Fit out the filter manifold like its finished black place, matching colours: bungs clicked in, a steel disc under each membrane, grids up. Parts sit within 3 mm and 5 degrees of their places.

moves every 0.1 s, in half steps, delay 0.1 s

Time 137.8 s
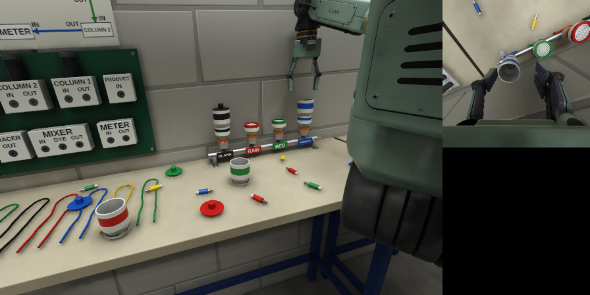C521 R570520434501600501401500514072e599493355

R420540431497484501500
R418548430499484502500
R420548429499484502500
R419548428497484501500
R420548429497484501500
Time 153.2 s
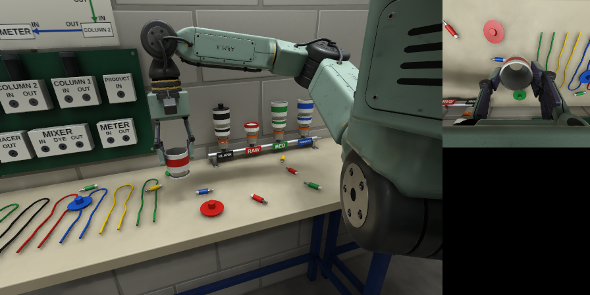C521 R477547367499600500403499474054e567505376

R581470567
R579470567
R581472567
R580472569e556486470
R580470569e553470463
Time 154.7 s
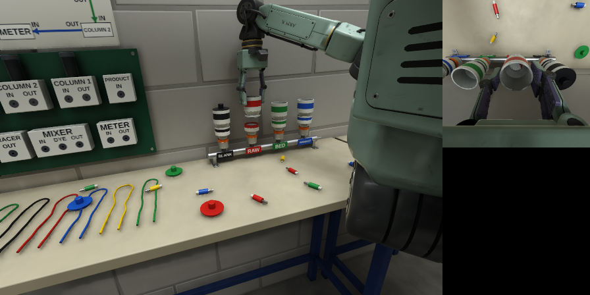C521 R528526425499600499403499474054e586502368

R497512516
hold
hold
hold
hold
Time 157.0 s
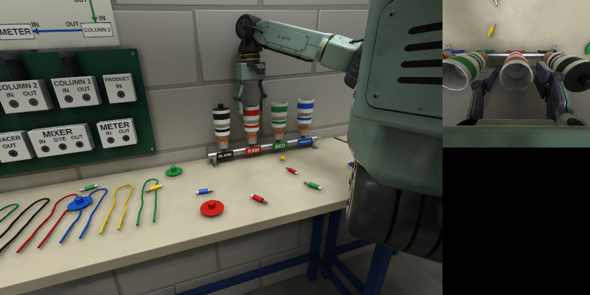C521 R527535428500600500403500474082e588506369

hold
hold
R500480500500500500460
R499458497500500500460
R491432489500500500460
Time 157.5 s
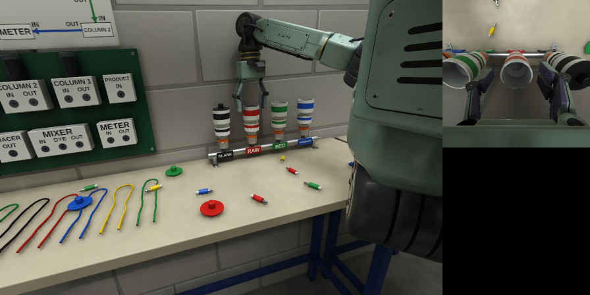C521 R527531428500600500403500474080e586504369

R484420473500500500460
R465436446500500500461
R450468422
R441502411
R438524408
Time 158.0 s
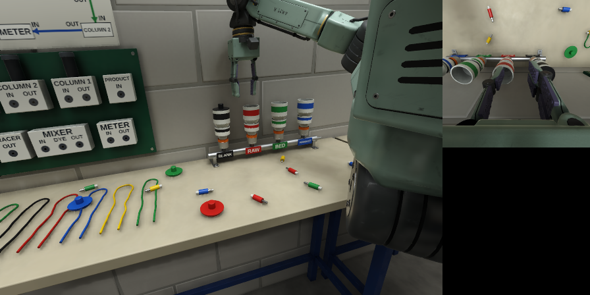C521 R517519413500600501403500474037e584497367

R434534413
R429536417e488498504
R418536424
R412538430
R406540441
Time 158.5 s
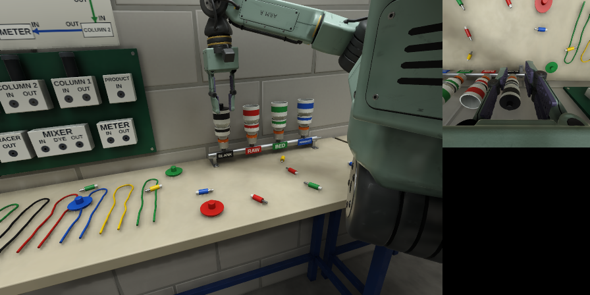C521 R498528392500600501403500474034e580497368

R403538449
R399536456
R398536459
R398538466
R396538471
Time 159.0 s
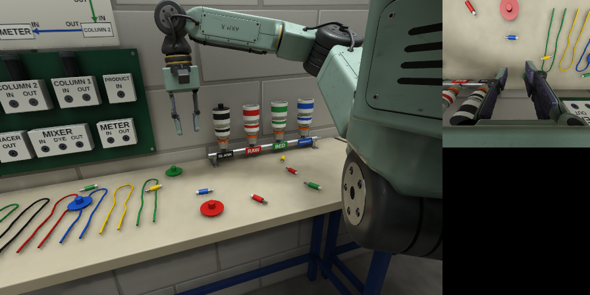C521 R473537380501600500403501474034e560497374

R393536475
R392536476e402506503
R394536477
R395536480
R391536478
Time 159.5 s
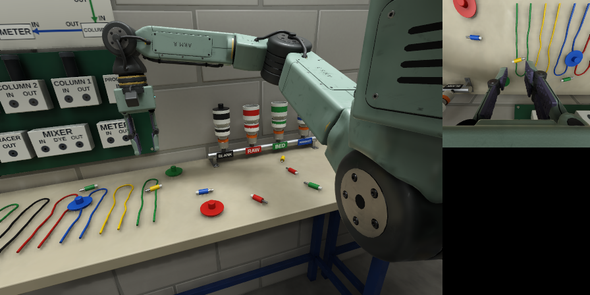C521 R445547374501600500403501474034e534500374

R391536478
R391536478
R393538479
R391538478
R398538478
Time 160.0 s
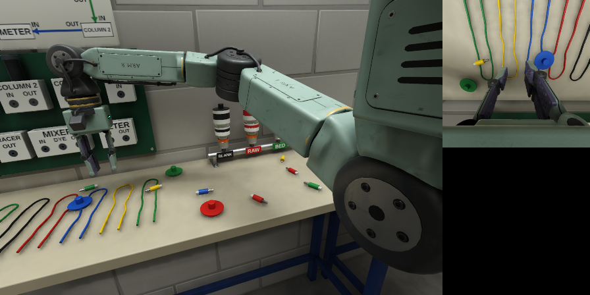C521 R417556367501600499403501474034e507507366

R411536481
R432534488
R456528494
R475522498
hold
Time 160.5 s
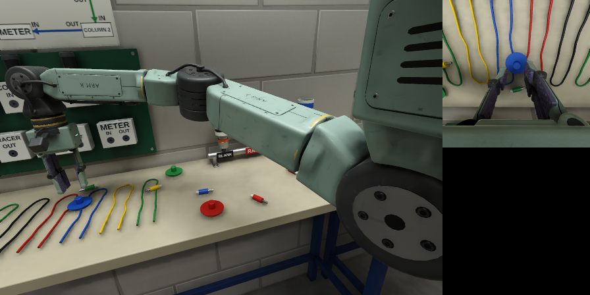C521 R402564364500600500403500474034e491513357

hold
hold
R500500500
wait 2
R502514501
R504526499
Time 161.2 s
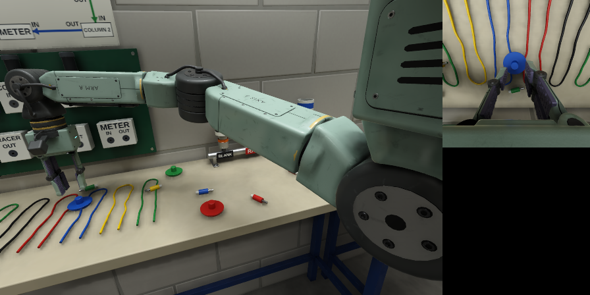C521 R401565364500600500403500474034e491514358

R504536501
R502538501
R500530500
R500520500
hold
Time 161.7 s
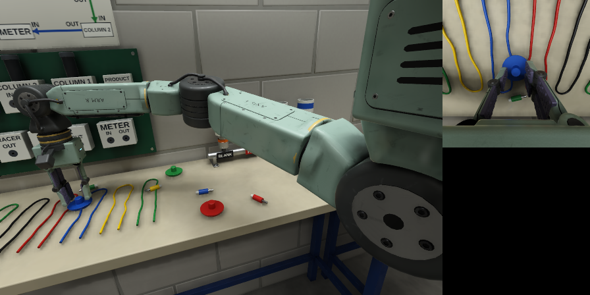C521 R402573364500600500403500474034e492517360

hold
R500500500
hold
R500500500500500500477
hold
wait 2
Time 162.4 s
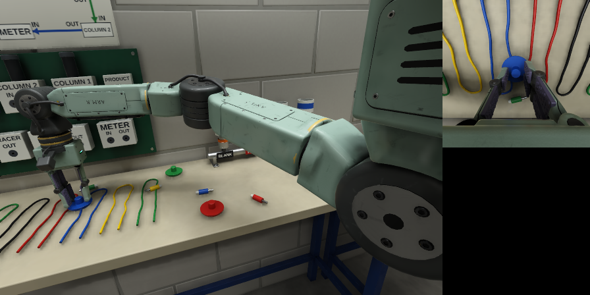C521 R402574364500600500403500474022e492518360

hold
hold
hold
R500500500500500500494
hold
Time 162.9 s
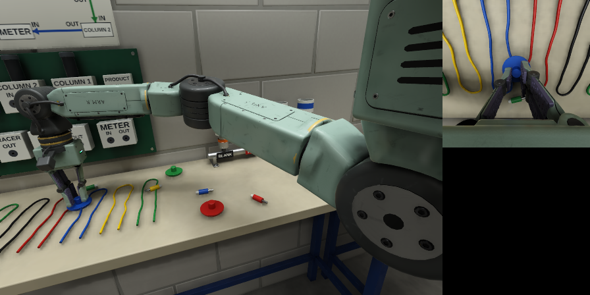C521 R402574364500600500403500474016e492518360

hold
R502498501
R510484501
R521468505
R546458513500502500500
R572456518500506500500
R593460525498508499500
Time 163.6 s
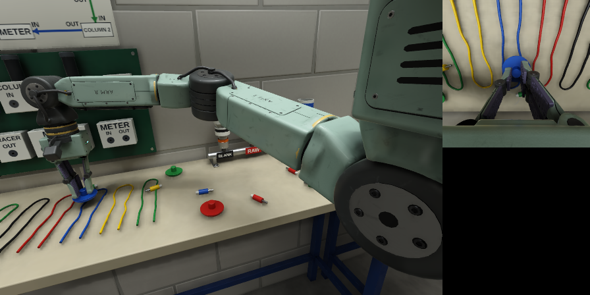C521 R411566366499600501403499476016e502512365

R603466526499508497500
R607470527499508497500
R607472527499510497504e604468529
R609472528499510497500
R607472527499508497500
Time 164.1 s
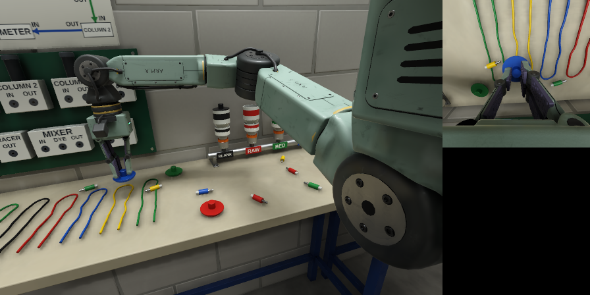C521 R438558373499600501401500484016e528505375

R609472528498508499500
R607472527498508499504
R605472527499510497500
R607470527499510497500
R607470527501508498500
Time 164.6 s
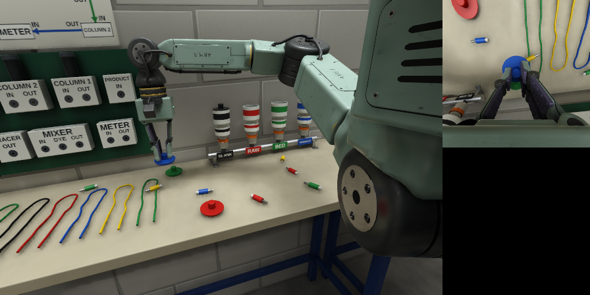C521 R465550381500600500400500491016e555500376

R609472528501508498500
R609472528499508497500
R604472529498508499500
R604472529498508499500
R607472527498510499500e582494462
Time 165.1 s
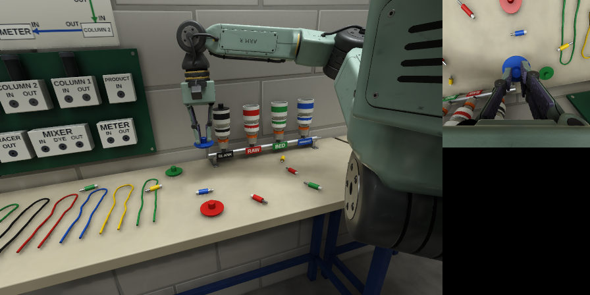C521 R493543388499600500400499498016e580500370

R607472527501510498500
R607470527501508498500
R603472526498508499500
R604472529498508499500
R606472531501508498500
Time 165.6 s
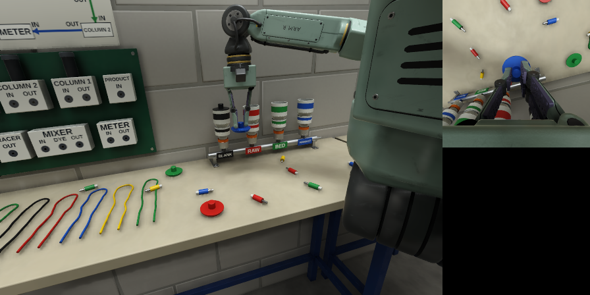C521 R520536396499600500400499506015e599500359

R604472531501508498500
R601472532501508498500
R601472538501510498500
R599472544501510498500e527496471
R598472548500508500500e518494477
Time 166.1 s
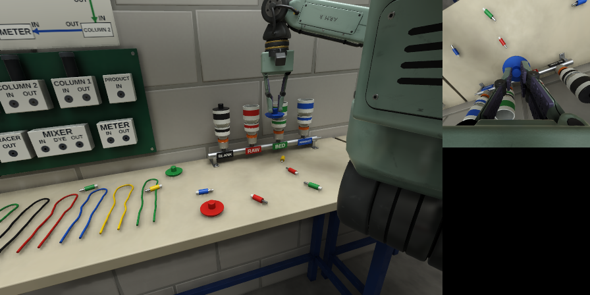C521 R547528405500600500401500514015e610501350

R594472555500508500500
R587474563501508498500
R580474575501508498500
R569474582501508498500
R559476589501508498500
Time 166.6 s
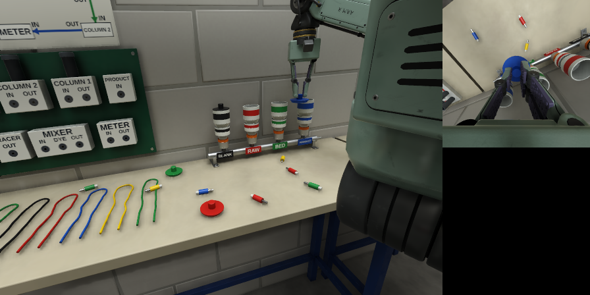C521 R569521422499600499402499521015e608500351

R553480594503508497500
R544488584503508497500
R535494566503506497500
R523502546
R512508527
